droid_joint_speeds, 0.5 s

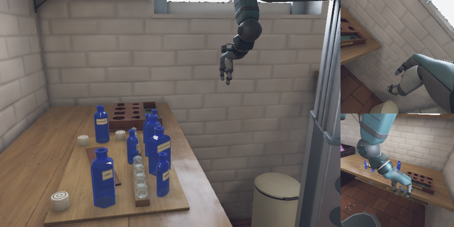R joints 60 71 134 -71 0, 253 -303 977, 8 -12 -99, 49 -86 14, 22, tips 15 21 125, 16 72 126, 6 44 74. Torso joints 947. Camera 145 840 1159, 28 -92 -28, -96 -29 0

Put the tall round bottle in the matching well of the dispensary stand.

[-0.60, -0.26, -0.16, 0.58, -0.01, 0.78, 0.000, 0.000, 0.000, 0.000, 0.000, 0.000, 0.000, 0.000, 0.000, 0.000]
